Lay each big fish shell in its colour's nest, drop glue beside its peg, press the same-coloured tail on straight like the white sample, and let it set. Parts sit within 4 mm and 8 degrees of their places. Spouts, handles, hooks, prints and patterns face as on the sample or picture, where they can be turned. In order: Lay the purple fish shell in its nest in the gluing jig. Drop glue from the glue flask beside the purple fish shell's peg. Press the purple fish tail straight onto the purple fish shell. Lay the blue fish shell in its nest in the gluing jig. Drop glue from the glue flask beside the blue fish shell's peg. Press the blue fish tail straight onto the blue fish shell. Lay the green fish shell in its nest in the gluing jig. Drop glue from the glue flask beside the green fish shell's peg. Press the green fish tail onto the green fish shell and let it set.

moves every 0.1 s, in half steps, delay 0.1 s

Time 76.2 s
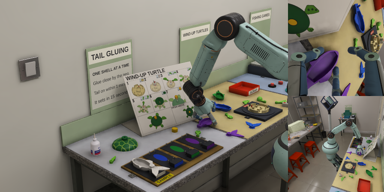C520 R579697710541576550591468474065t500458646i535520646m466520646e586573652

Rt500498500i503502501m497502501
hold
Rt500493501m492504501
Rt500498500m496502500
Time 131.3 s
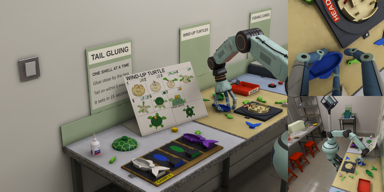C520 R610699745523594475469483406053t500465647i528516647m469519647e617595689

Rt500511496i489494495m512491495
Rt500512497i490494497m513489495
Rt500512497i495497499
Rt500512497m511487496
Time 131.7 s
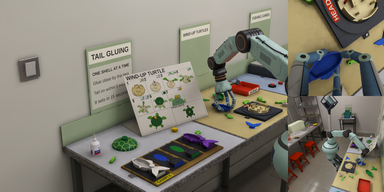C520 R610699745523594475469483406043t500467646i519511643m473520646e617596689

Rm510486496
R500498500
R500488500
R498474499m510485495
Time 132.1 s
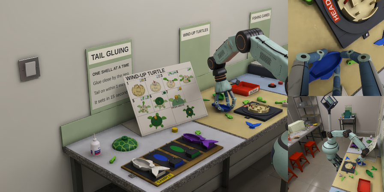C520 R609698745523594475469483406043t500467646i519511643m472519646e617595689

R493454496504504501500
R485438493510510503500
R479436485518518507500i498499499m510484495
R475440476521524510500
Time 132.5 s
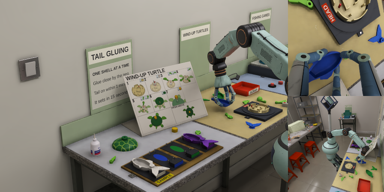C520 R607688744520596480464488407043t500467646i518511643m472519646e618582684

R473448469522526511500
R473454467522528511500
R473460464522530511500i500499500m510484495
R474464462519530511500
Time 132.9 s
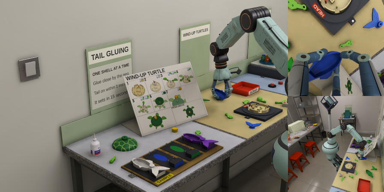C520 R601677738510599494446500416043t500466646i518511643m471518646e618564672

R474470460518530513500
R474474457518530513500
R472476455517530511500
R472478455515530513500
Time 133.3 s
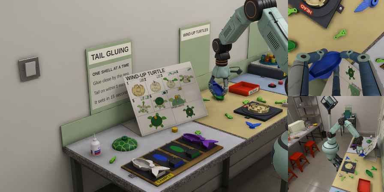C520 R596671730502600506430505428043t500466646i518511643m471518646e619555663

R469482453514532514500
R468486452511532515500
R465490449510532516500
R462492449509532518500
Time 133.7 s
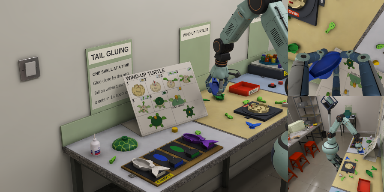C520 R588667719494598518413503450043t500466646i518511643m471518646e619545649

R459494449506532518500
R456496450504530520500
R455498448503530521500
R452500449502532520500
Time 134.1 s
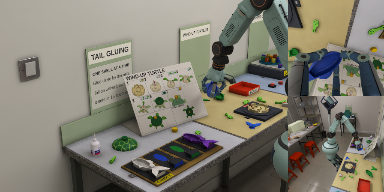C520 R579666708485595526404493472043t500466646i518511643m471518646e619541641

R452500449499532520500
R450500447495532522500i501500501
R450502447493530523500
R450502447492530522500i497498499m511485495
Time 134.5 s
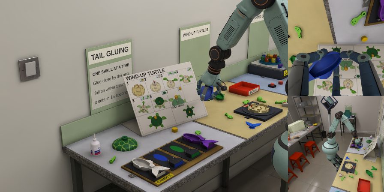C520 R568666697477593529403477496043t500466646i518511643m471518646e617540636

R450502447490530521500
R452502449489530519500i499500500
R451502450486530520500
R452502449486528520500
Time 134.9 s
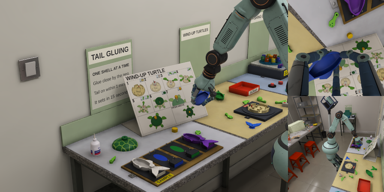C520 R557666686470591529409464520043t500466646i518510643m471518647e614540633

R453502450484528518500
R456502450483530517500
R455504451483530514500
R455506451481530513500
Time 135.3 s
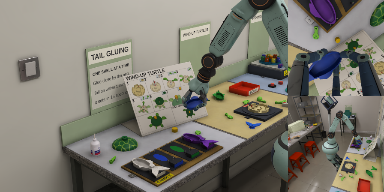C520 R547667676464590525422456545043t500467646i518510644m471518647e611540630

R456506450481530513500
R458506451481530510500
R459508452481530507500
R459510452481532507500
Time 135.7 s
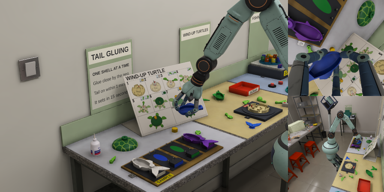C520 R538668665462590521438459567043t500467646i518510644m471518647e607542628

R458514451482532506500
R459516452482532506500
R459518452483534504500
R461520451482536503500
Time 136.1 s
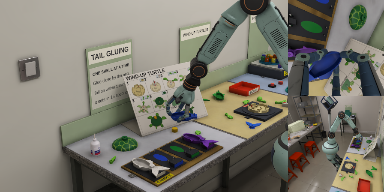C520 R529671655463591518458467585043t500467646i518510644m471518647e601545625

R461520451483536501500
R463522450486534501500
R465526449487534500500
R463528448487536500500
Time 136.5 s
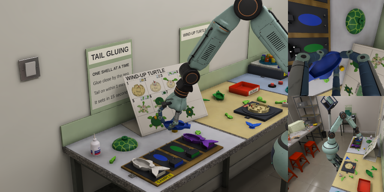C520 R521676644467593517482476596043t500467646i518510644m471518647e593550622

R463528448490536499500
R464530446492536501500
R467530446494536500500
R472528450497532500500
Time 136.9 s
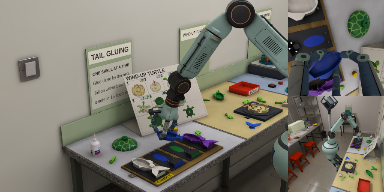C520 R513683633472594519509483598043t500467646i518510644m471518647e584557616

R478522458497526500500
R485518469497520500500
R490512478499514502500
R495506488499508502500
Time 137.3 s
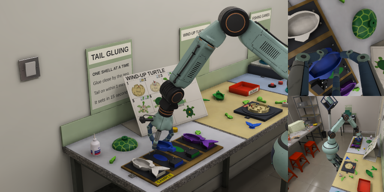C520 R509687624476595522527485595043t500467646i518510644m471518647e579562611

R497502495
R500500497
R500500500500500500500
R500500500
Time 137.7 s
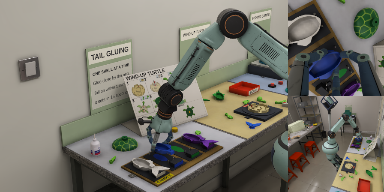C520 R508688623476595522530485594043t500467646i518510644m471518647e579562611

hold
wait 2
R499502502503500500500
R497506503503498500500
R497508503503496500500
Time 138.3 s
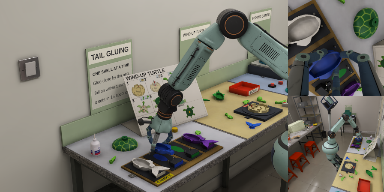C520 R508689623476594523529484594043t500467646i518510644m471518647e578562611

R497510503503496500500
R499510502503498500500
R500510500
R500510500
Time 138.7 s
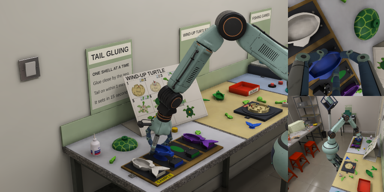C520 R508691624476594525527482595043t500467646i518510644m471518647e577564611

R500510500500498500500
R499510502
R500510500
R500512500
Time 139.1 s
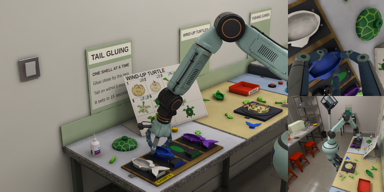C520 R507693624476594524527482595043t500467646i518510644m471518647e576565611

R500512500
R500510500
R500508500
R500508500
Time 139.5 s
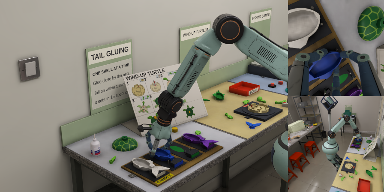C520 R507695624476594524526482595043t500467646i518510644m471518647e575567611

R500508500
R500508500
R500506500
R500500500
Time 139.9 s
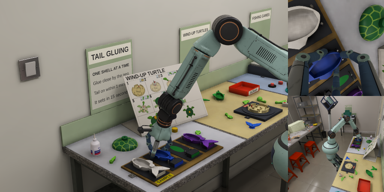C520 R507696624476594524527482595043t500467646i518510644m471518647e574568611

hold
hold
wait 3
R500498500t500509498i501500500m511490496
Rt500504499i501500500m504495499
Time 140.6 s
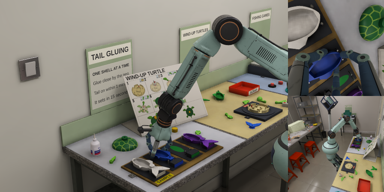C520 R507696624476594524527482595043t500466646i518510644m471518647e575567611

Rt500499500m499500500
Rt500497500i502502500m497501500
Rt500495500i504503501m495502500
R500498500t500485499i519511502m486507499
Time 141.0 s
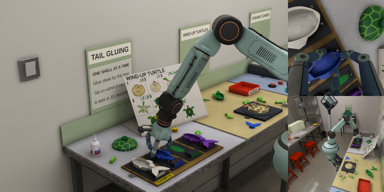C520 R507696624476594524527482595049t500463647i520512644m468520647e575567611

R500492500t500488500i520511503m489505500
R500484500t500493500i516509502m493503500
R500472500
R500464500i504502500
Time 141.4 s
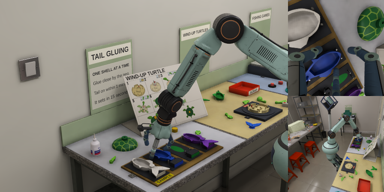C520 R507693624476594524526482595079t500452647i539522647m458525647e576565611

R501468498
R500480500m500499500
R500490500i501501500
hold
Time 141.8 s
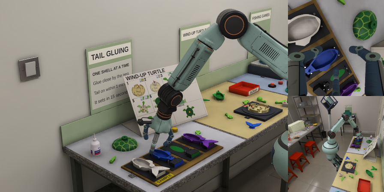C520 R507688624476594524526482595080t500452647i541523647m458524647e579562611

hold
hold
R496496502499498502500t500505500i496498500m504498500
R489492504497494503500
R482486506492488506500t500501500i499500500m501500500
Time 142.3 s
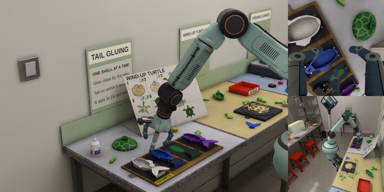C520 R506687624474594523525483595074t500455647i539523647m460523647e579562611

R472480508491482511500t500504499i495497499m506497499
R464476509491476516500t500501500i500499500m501500500
R458476509492472519500t500505499i494496499m506497499
R457478511496472523500t500500501i500500501m499500500
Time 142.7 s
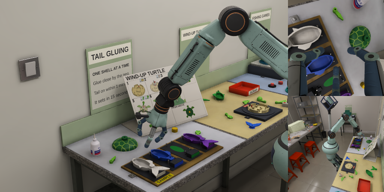C520 R499682626462592511509492599068t500458646i536521646m464521646e581560615

R458480509501476524500i501501500m499500500
R462486507503480521500
R469490502504482520500i501501500
R473494501506484518500
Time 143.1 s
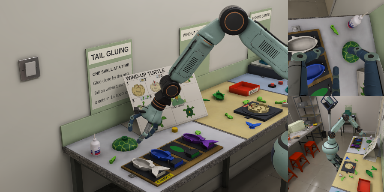C520 R490678627446584505495490599069t500457647i537521646m463521646e581560618

R466494503510486519500
R458496503517486523500
R456498502525488524500
R455498501530490523500
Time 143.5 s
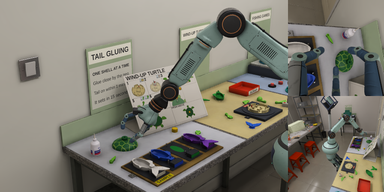C520 R481677627433574508487477597070t500457647i537522647m463521646e578564618

R456500496531492519500
R456502496533494517500
R457504495532498514500
R457504492534502513500
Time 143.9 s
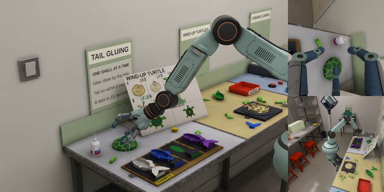C520 R471677627424561521487454588070t500457647i537522647m463521646e573570613

R458506491535504509500
R459506489535506506500
R464504490533508504500
R468502491529510503500
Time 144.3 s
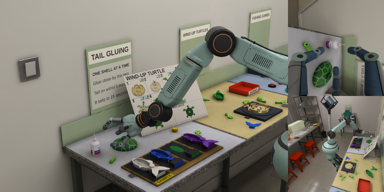C520 R462678626423550539493432573070t500457647i537522647m463521646e567580606

R474502491524508502500
R481502492520506501500
R487500497513506500500
R491500498507504501500
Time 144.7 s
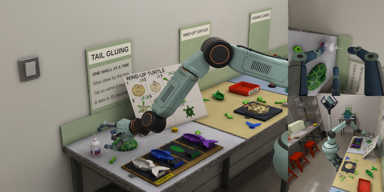C520 R458678625425543550497422563070t500457647i537522647m463521646e564587602

hold
R498500499
hold
hold
hold
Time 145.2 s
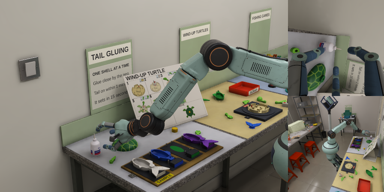C520 R457678624425542551498422562070t500457647i537522647m463521646e563588601

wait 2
R495510503
R488520508
R474536515
R465546520
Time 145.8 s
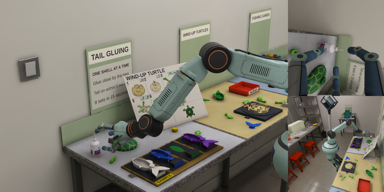C520 R454682626425542551498422562070t500457647i537522647m463521646e561594602

R462546523
R465536523
R469528521500498500500
R473520516t500501499
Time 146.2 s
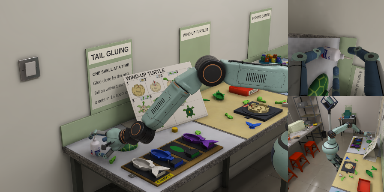C520 R446691631425542551497422562070t500457647i537522647m463521646e558606604

R482514511t500505499i495497499m505497499
R491508508t500503500i497498500m503499500
Rt500504499i495497499m505497499
Rt500500501i500500501m500500501
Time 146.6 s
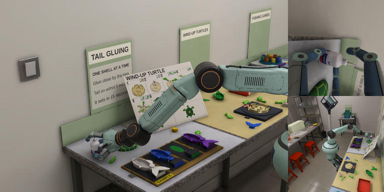C520 R444693633425542550497422562060t500462646i533519646m467519646e558610605

R500502500t500499500
hold
Rt500506500i495497500m505497500
Rt500512500i489494500m511494500
Rt500512500i489494500m511494500
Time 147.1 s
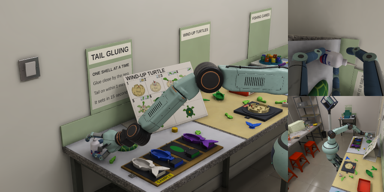C520 R444693633425542550497422562057t500464647i532518647m468518647e558611605

Rt500512500i489493500
Rt500502499i498499499m502497499
Rt500504498i497498498m506493497
Rt500506496i495498496m509491495
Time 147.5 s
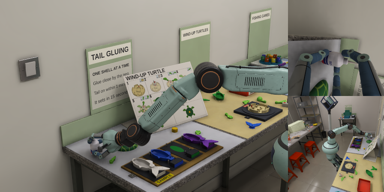C520 R444693633425542550497422562043t500470647i522513647m473518648e558611605

Rt500507497i495497497m508492496
Rt500509497i495497498m509492496
Ri495498499m508492497
hold
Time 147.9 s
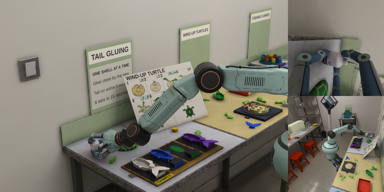C520 R444693633425542550497422562040t500470646i521511645m475517646e558611605

R500498500
R500488500
R501474498503500500500
R504458498505498497500
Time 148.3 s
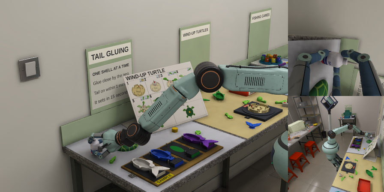C520 R444691633425542550497421562040t500471646i521511645m474517646e558608605

R508446497510496495500t500508498m508491497
R517448496516494490500
R522456495523492485500
R526464494527488484500
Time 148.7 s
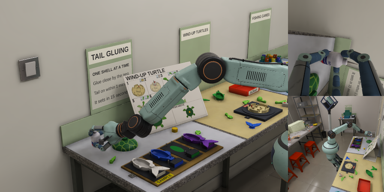C520 R446680632425542552490416553040t500471647i520511645m474516647e560597604

R528472492530488483500
R531478492531488482500
R532482493530490481500
R532484493528490482500
